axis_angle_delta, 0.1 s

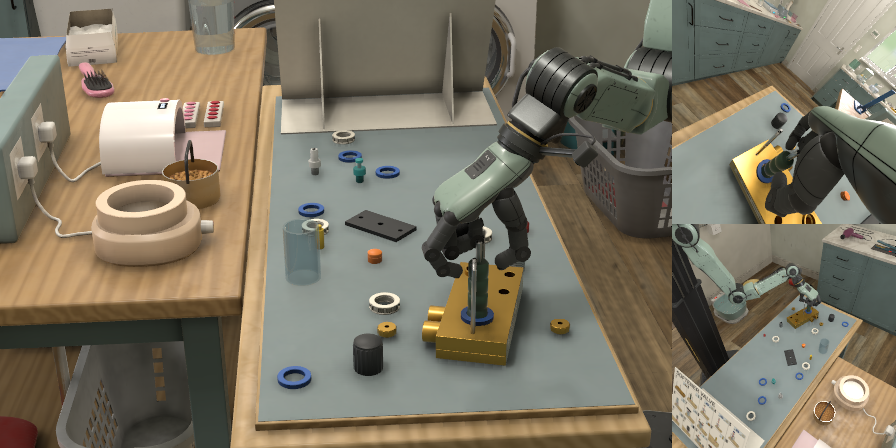R 587 293 113, -4 3 -100, 100 -9 -5, 27, tips 22 24 129, 22 87 131, 8 53 79, -13 50 70. Base. Camera 1124 1448 808, -26 -86 -44, -95 31 -3

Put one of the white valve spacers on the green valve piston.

position: 0.0 0.0 1.7; gripper: 3.9; thumb: -0.5 -0.9 1.2; index: -0.3 1.0 1.1; middle: 0.0 -0.1 0.8; ring: 0.0 -0.1 0.6
